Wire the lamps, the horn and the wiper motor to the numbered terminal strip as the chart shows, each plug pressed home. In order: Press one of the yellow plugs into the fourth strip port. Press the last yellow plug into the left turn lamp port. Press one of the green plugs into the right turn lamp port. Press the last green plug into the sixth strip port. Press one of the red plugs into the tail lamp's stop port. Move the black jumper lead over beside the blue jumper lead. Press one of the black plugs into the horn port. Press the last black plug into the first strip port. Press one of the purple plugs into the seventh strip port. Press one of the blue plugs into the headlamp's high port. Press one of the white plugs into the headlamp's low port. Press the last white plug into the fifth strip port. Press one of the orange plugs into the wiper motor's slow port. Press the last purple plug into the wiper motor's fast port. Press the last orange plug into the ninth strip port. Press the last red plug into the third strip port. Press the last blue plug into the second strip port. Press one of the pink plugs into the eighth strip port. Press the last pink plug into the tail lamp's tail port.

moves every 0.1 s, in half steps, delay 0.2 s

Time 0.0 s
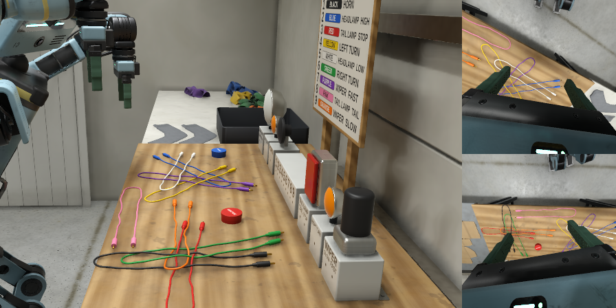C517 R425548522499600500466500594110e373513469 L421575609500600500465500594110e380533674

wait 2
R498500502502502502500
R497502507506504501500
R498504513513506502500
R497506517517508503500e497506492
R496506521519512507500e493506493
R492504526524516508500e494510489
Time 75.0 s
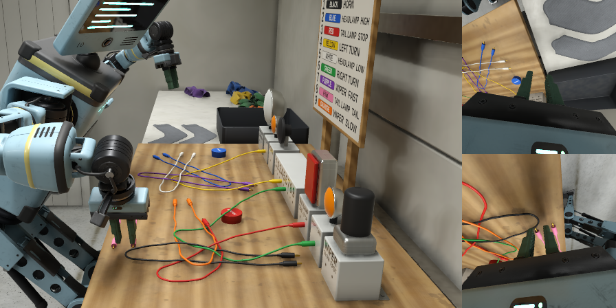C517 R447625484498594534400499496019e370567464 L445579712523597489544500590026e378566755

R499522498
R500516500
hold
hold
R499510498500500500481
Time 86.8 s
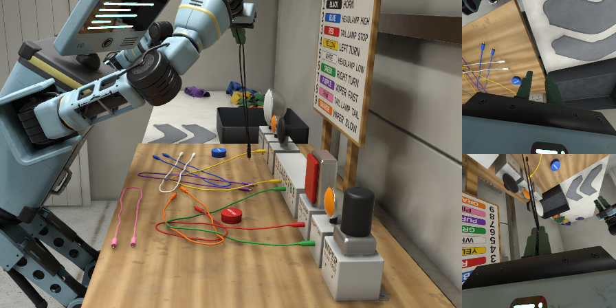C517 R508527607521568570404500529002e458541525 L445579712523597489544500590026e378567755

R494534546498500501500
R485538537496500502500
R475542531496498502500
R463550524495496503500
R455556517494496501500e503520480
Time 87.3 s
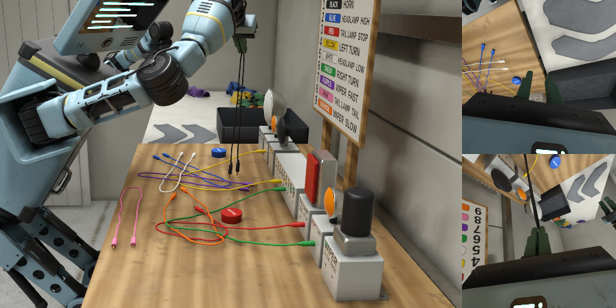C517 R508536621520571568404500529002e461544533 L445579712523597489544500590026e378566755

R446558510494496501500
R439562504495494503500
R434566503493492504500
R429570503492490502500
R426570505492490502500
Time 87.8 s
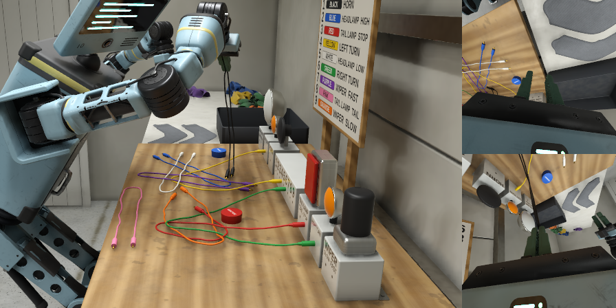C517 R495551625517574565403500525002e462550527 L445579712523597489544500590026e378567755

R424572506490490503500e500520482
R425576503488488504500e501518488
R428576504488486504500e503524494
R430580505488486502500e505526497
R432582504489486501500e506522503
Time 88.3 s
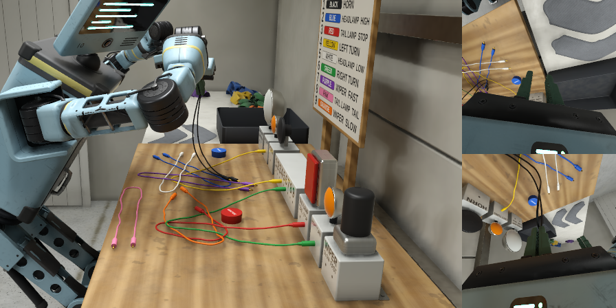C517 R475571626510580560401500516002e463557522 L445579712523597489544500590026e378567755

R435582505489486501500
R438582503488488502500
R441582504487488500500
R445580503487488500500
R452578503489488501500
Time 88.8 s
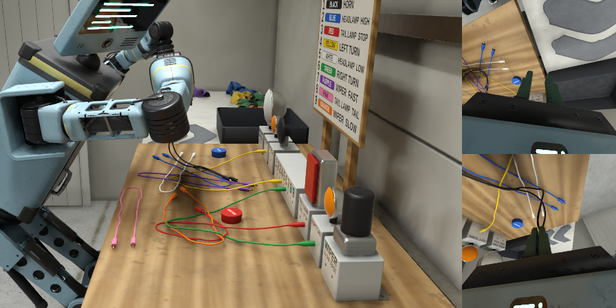C517 R456593627502586552400500504002e464564524 L445579712523597489544500590026e378567755

R458574502489490501500
R462568501488490499500
R465562502490492498500e505516527
R471554501493494499500e503514519
R478546500493494499500
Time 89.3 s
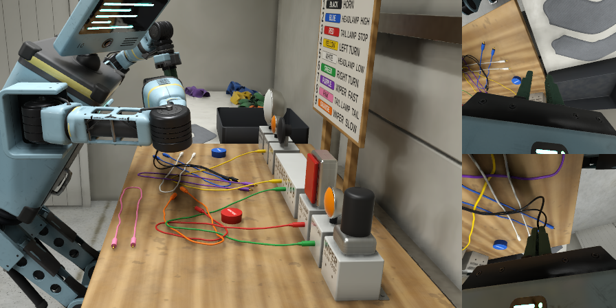C517 R444613627497591542400500493002e466572530 L445579712523597489544500590026e378567755

R482542500
R488536502496498500500
R491526500496498500500
R493520499496498500500
R496516500
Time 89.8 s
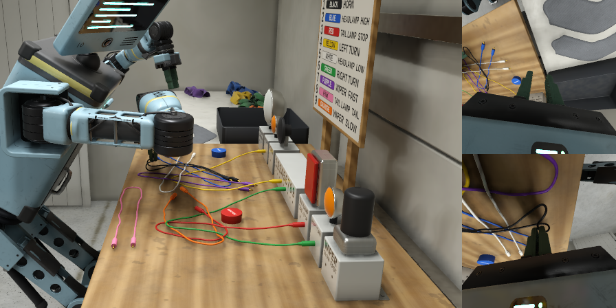C517 R437625628496593537401500489002e467577535 L445579712523597489544500590026e378566755

R498510501497500499517
R500506500
R499502498500500500500
hold
R500500500
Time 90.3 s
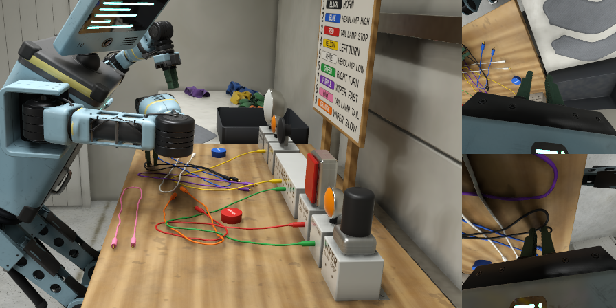C517 R436629628496594534401500488018e467578537 L445579712523597489544500590026e378566755

hold
hold
hold
hold
hold
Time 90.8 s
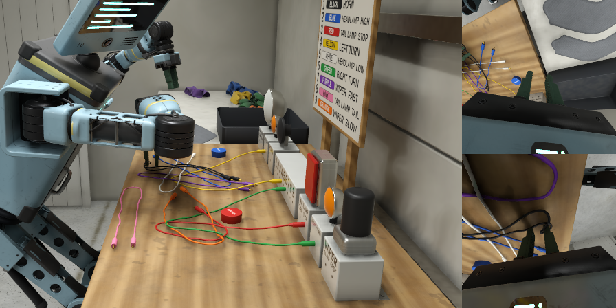C517 R436629628496594535401500488019e467578537 L445579712523597489544500590026e378566755

hold
hold
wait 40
R501492497
R502484495
R500474491
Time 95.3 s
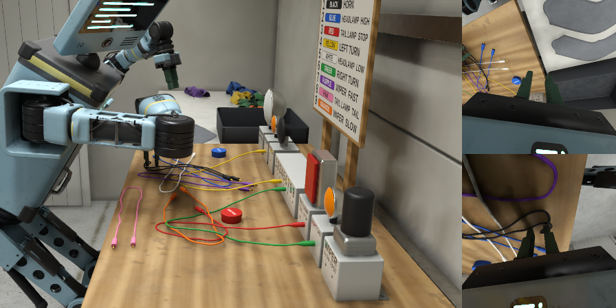C517 R436628628496594535401500488019e467578536 L445579712523597489544500590026e378566755

R501470488
R502466486
R502462486
R501454484
R502446481
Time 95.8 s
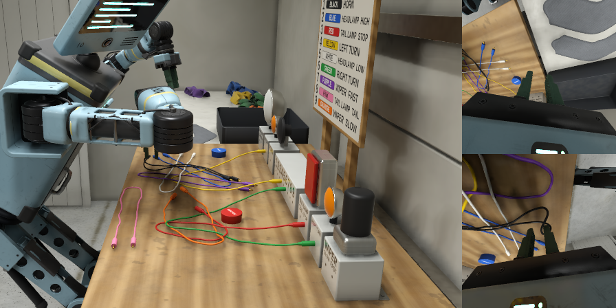C517 R437621625496594535401500488019e467574534 L445579712523597489544500590026e378566755

R502442478e493460479
R502442478
R502452481
R501466488
R502482495
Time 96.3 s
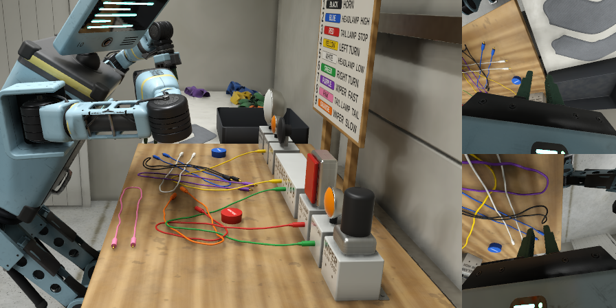C517 R437605619496594535401500488019e465564528 L445579712523597489544500590026e378566755

hold
R500500500
hold
R500498500500500500506
R508492498500508500500
R521482496500520500500
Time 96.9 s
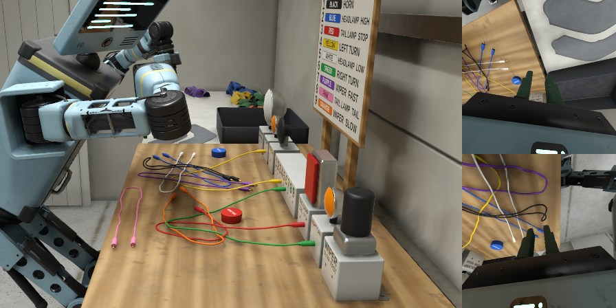C517 R438603618496594534401500488019e465563527 L445579712523597489544500590026e378566755

R537476492500536500500
R553476488500552500500
R567480486500568500500e489468483
R575486484501578502500e489468488
R581494483501582502500e492474493
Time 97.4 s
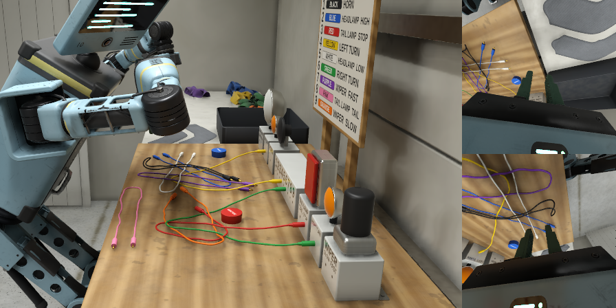C517 R445598617505594534401500514025e464559524 L445579712523597489544500590026e378566755

R583498482500582500500
R580500481500582500500
R578500482500584500500
R578500482500584500500
R580500481500582500500e503486528
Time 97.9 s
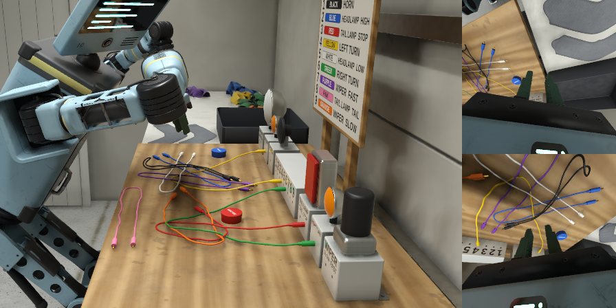C517 R467597612527594522437500578025e462552523 L445579712523597489544500590026e378566755

R580506481501582502500e504488534
R578516482500582500500e507496539
R578534482500582500500e510510542
R577552483500580500500e513524543
R569566485500570500500e513534538
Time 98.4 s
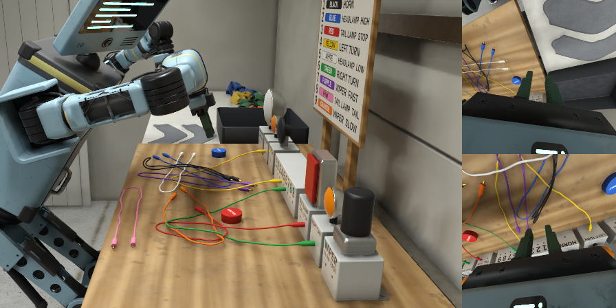C517 R488598607534594496511500599025e463550532 L445579712523597489544500590026e378566755

R556568487500560500500e512538536
R540556490500542500500e508534525
R524538494502526499500e507524517
R512520498502512499500e502510508
hold
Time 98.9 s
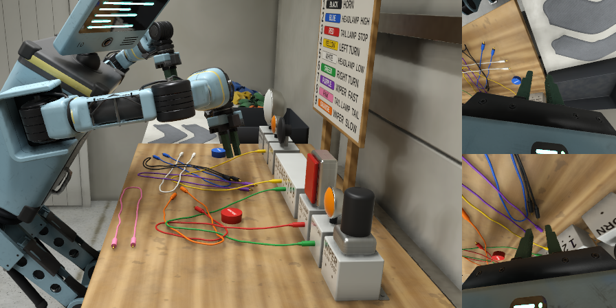C517 R505613603525594477565500576025e466558542 L445579712523597489544500590026e378566755

hold
hold
R502512495
R503526492497500499500
R505538488
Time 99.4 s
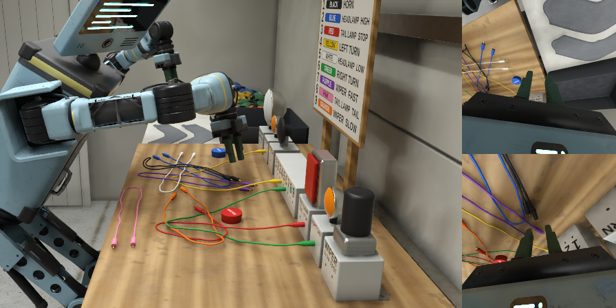C517 R506616603525594477569500572025e467559543 L445579712523597489544500590026e378567755

R505546488497500499500
R505546488
R502540495499500498500
R501528497
R498518501500498500494
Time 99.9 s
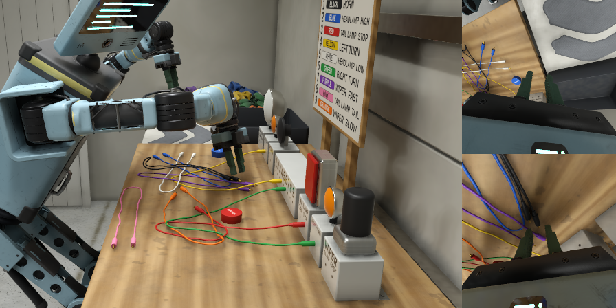C517 R507626600525593475569501572025e467565541 L445579712523597489544500590026e378567755

R494510505
R491506509500500500500
R489502513
R489502513
R491502509
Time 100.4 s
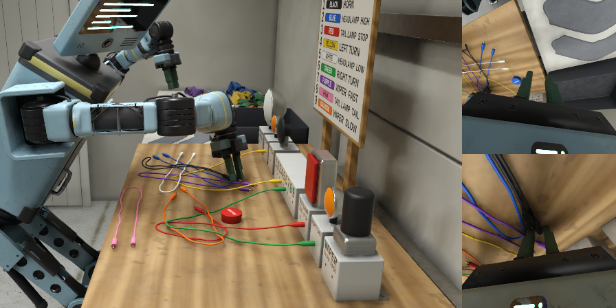C517 R507630600526593475569500572019e468567542 L445579712523597489544500590026e378567755

hold
hold
hold
hold
hold
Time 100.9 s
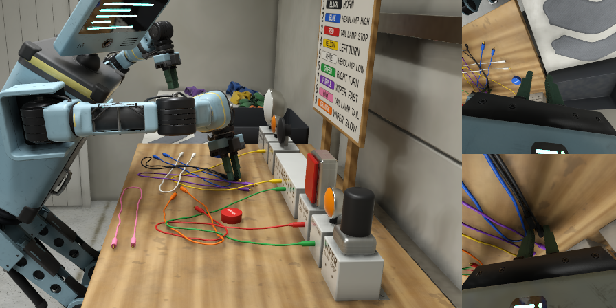C517 R505630602526593474569500572019e468567543 L445579712523597489544500590026e378567755

hold
R497500504
R496500505
R497498504
hold
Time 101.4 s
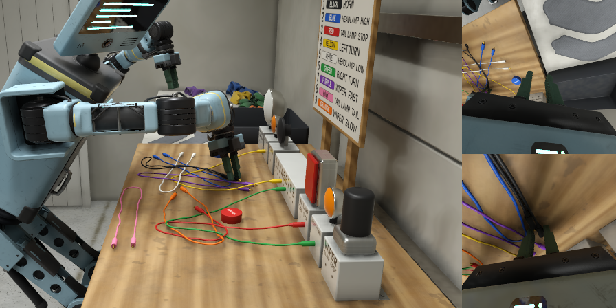C517 R505630602526593475569500572019e468567543 L445579712523597489544500590026e378567755

hold
R502500499500500500480
hold
R500500500
hold
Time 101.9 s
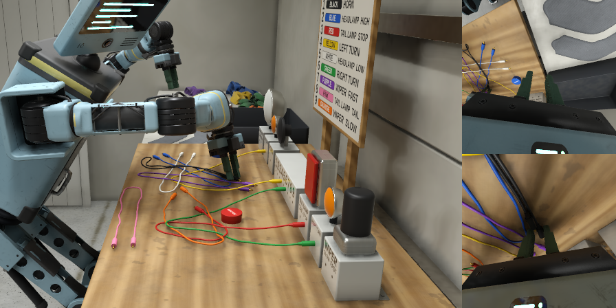C517 R504630603526593475569500572019e468567543 L445579712523597489544500590026e378567755

hold
hold
hold
hold
hold
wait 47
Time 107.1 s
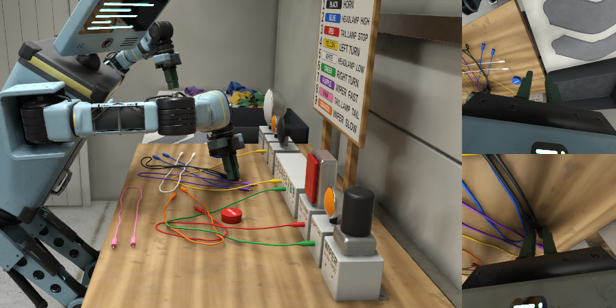C517 R504630603526593475569500572015e468567543 L445579712523597489544500590026e378567755

hold
hold
hold
R500500500500500500511
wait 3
R500492500e498490496
R500476500502500499500e497478495
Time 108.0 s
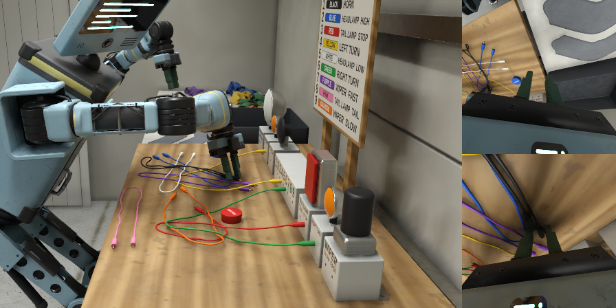C517 R504630603526593475569500572026e468567543 L445579712523597489544500590026e378567755

R500456500
R497440499
R497438499
R500450500
R500468500
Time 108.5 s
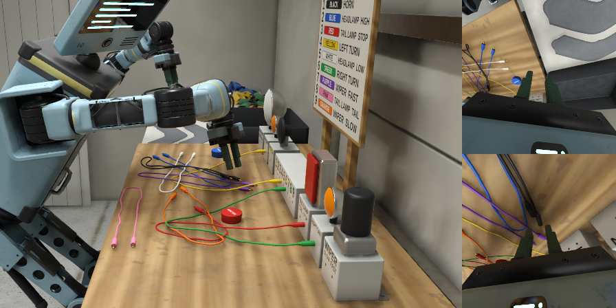C517 R504620603526593476569499572026e467562542 L445579712523597489544500590026e378566755

R500486500
hold
hold
R503514501
R504530500
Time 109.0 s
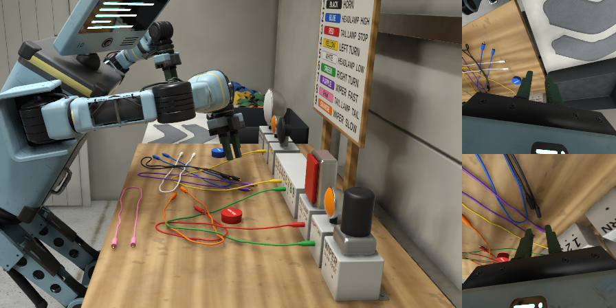C517 R504614603526593475569500572026e466558542 L445579712523597489544500590026e378566755

R506546499
R508556498e504524503
R506554499e504522507
R504544500
R502534499
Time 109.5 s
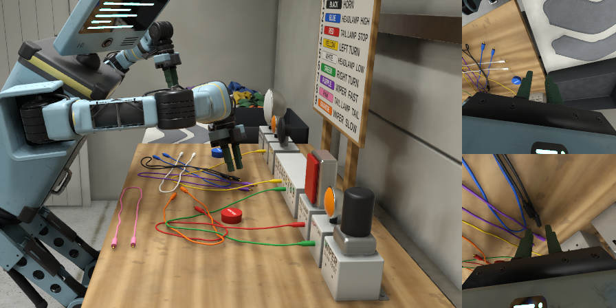C517 R506625602526593475569500572026e467563543 L445579712523597489544500590026e378567755

R500524500
R500510500
R500506500500500500474
hold
hold
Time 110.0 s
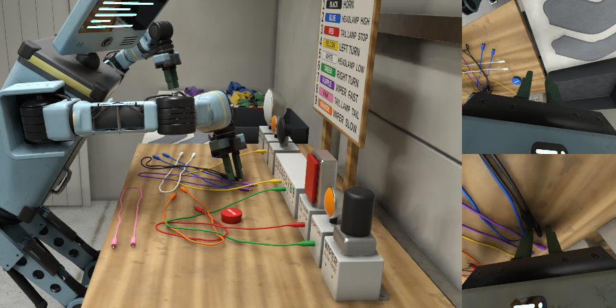C517 R506630602526593475569500572025e468567543 L445579712523597489544500590026e378566755

hold
hold
hold
hold
hold
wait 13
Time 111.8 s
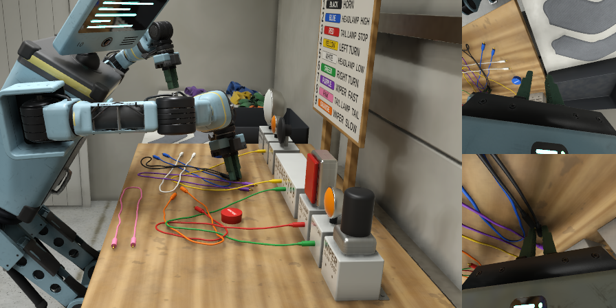C517 R506630603526593475569500572014e468567543 L445579712523597489544500590026e378566755

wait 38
R500506500500500500512
hold
hold
hold
R498500496
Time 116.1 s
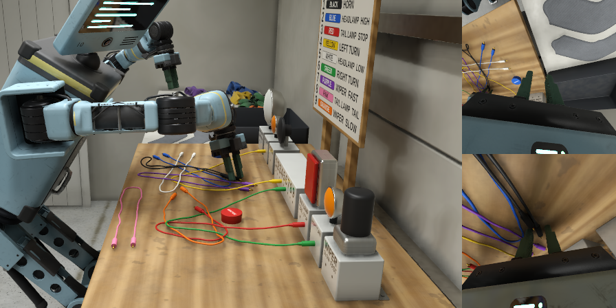C517 R506630603527593475569499572025e468567544 L445579712523597489544500590026e378566755

R498486496499500503500
R498466496
R500442500
R500434500e497460499
R500444500
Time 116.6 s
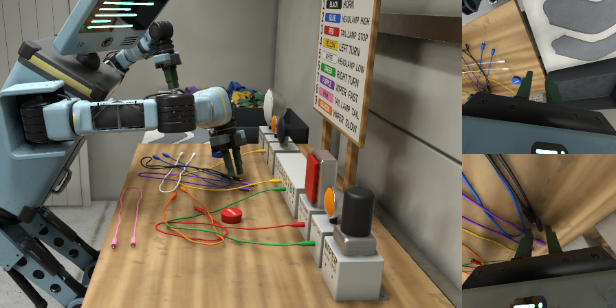C517 R506626602526593475569500572026e467565543 L445579712523597489544500590026e378566755

R500460500
R500480500
hold
hold
R504514498500500500493
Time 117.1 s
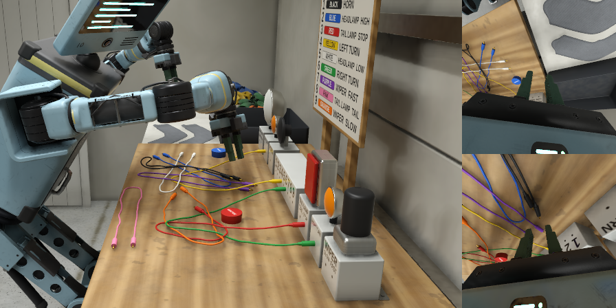C517 R506615602526593475569500572026e467558543 L445579712523597489544500590026e378566755

R507528496502498499500
R511542494502496499500
R512550494500496500500
R509550495
R504544498500498500500
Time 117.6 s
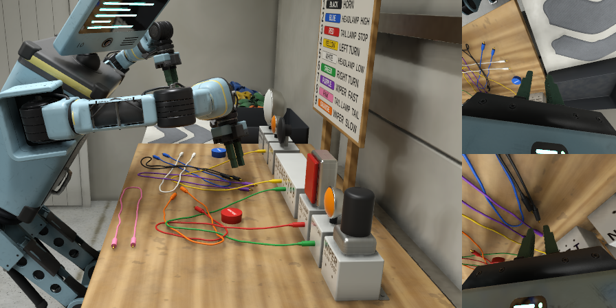C517 R508621602526593476568500573019e467562542 L445579712523597489544500590026e378566755

R500532500
R500522500e500504500
R494510505
R489502513
R485502515
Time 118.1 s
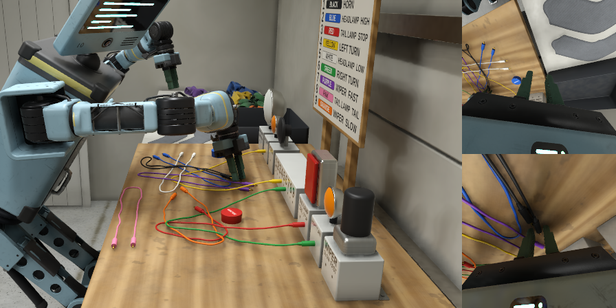C517 R508630601526593476567500574019e468567542 L445579712523597489544500590026e378567755

R485502515
R485502515
R483502515
R483502515
R484502513
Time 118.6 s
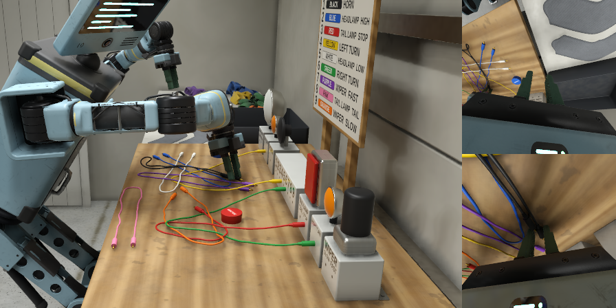C517 R505630605527593476567500574019e468567544 L445579712523597489544500590026e378567755

R496502502
R511502490
R520504483
R522504482
R515504485
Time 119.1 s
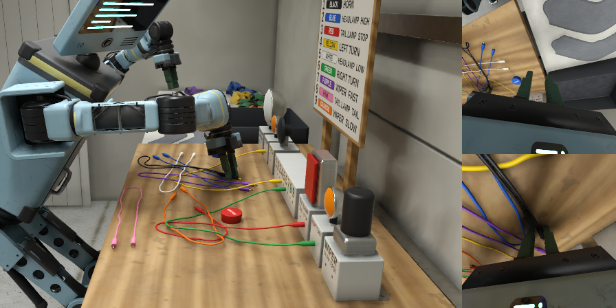C517 R503630606526594477567500574019e468567545 L445579712523597489544500590026e378567755

hold
hold
hold
hold
hold
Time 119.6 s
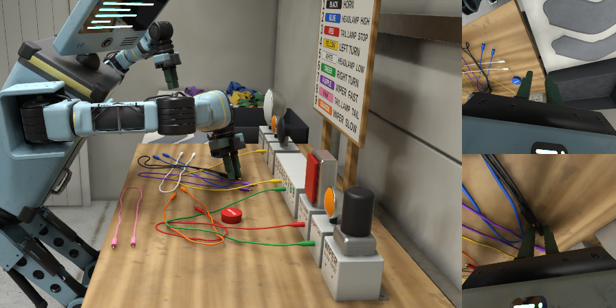C517 R505630604526594477567500574019e468567544 L445579712523597489544500590026e378567755

hold
hold
hold
R498502501
R496500505
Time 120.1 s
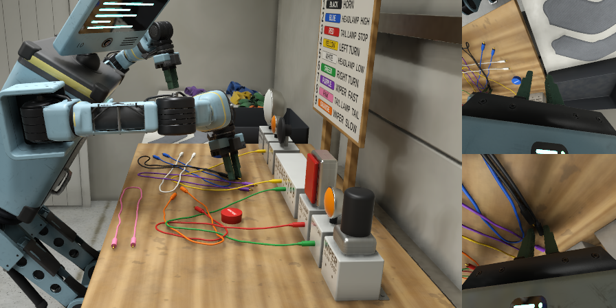C517 R505630604526594477567500574019e468567544 L445579712523597489544500590026e378567755

R494500505
hold
hold
R499500503501500502481
hold
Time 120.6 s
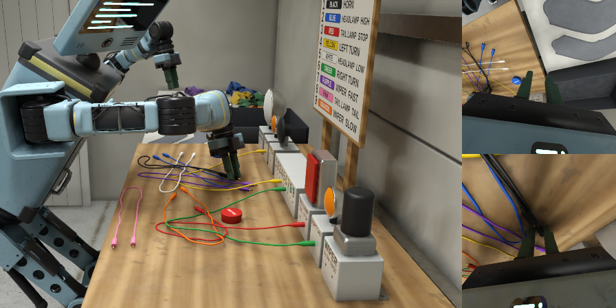C517 R505630604526593476567500574019e468567544 L445579712523597489544500590026e378567755

hold
hold
hold
hold
R500492500
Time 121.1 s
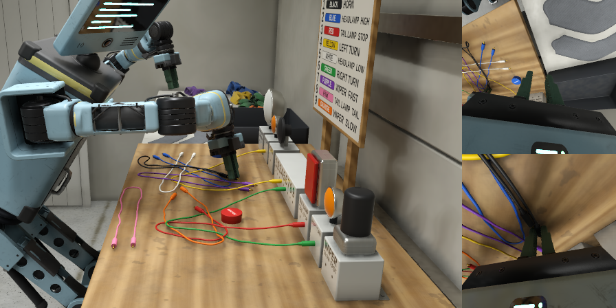C517 R505630605526594477567500574010e468567544 L445579712523597489544500590026e378567755

R500482500
R505466504499496498500
R508452512500488500500e497468508
R517434525500478500500
R526422536500466500500
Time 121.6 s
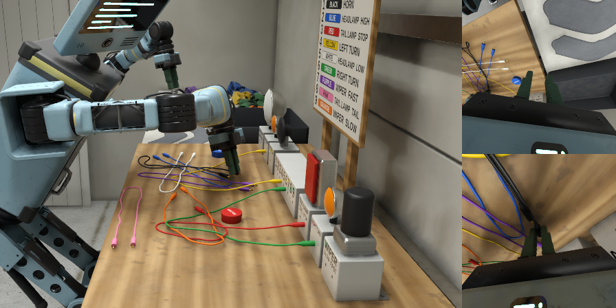C517 R505625605527594477565500576010e468565544 L445579712523597489544500590026e378567755

R537426549500454500500
R544438558500444500500
R549464565502440499500
R548492563502440499500e498502544
R544522554499448498500
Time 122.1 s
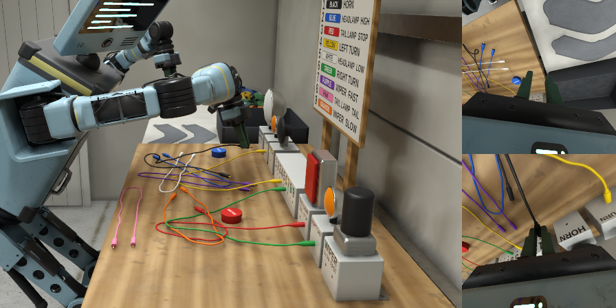C517 R514607618532594489531500595010e466557551 L445579712523597489544500590026e378567755

R537542541499460498500
R527554526500474500500
R521554514500486500500
R512546505
R507536501
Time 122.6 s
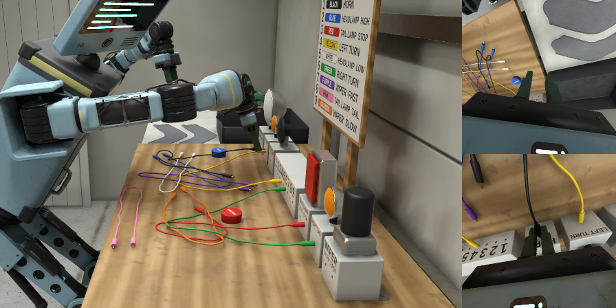C517 R524615629534594502494500600010e466562561 L445579712523597489544500590026e378567755

R504524500
R503512501
R500506500
hold
hold
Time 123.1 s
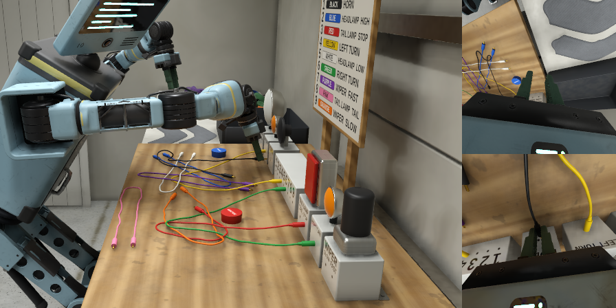C517 R526623630534594502492501600010e466568563 L445579712523597489544500590026e378567755

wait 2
R505500493
R509498486
R512500489
R512504496
R510506502
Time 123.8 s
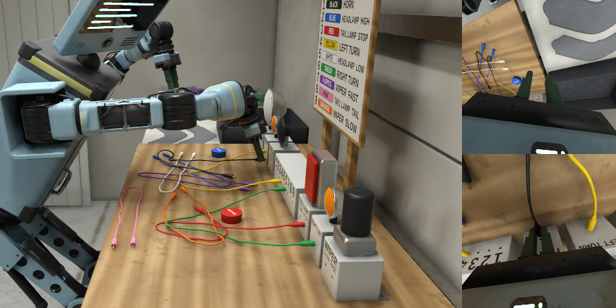C517 R527623628534594502492501600010e466568562 L445579712523597489544500590026e378567755

R510502502
R512500501
R516502501
R521502501
R525502501
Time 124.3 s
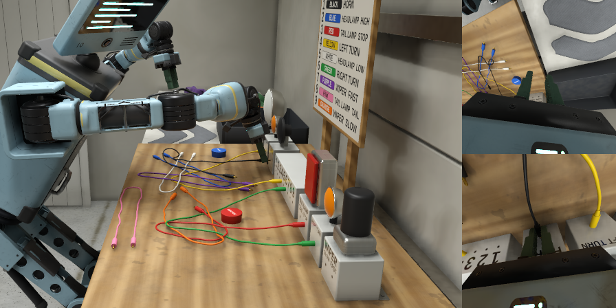C517 R529623628533594502492500600010e466569564 L445579712523597489544500590026e378567755

R530502500
R530502502
R528502501502500495500
R528502501
hold
